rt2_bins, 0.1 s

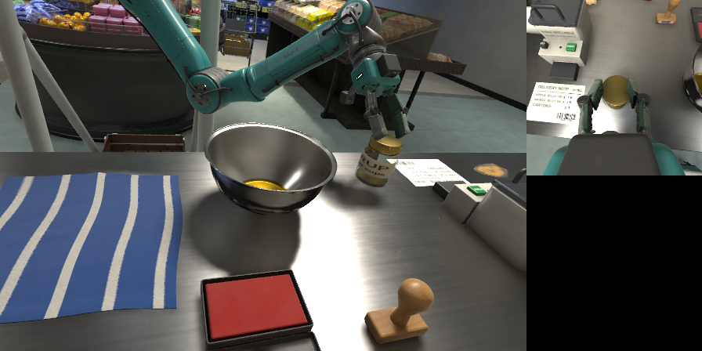R 874 528 1018, 77 8 -63, 11 -99 1, 43. Camera 1292 150 1213, -79 28 -54, 25 96 14

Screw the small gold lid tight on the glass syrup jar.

0 128 128 128 127 128 119 148
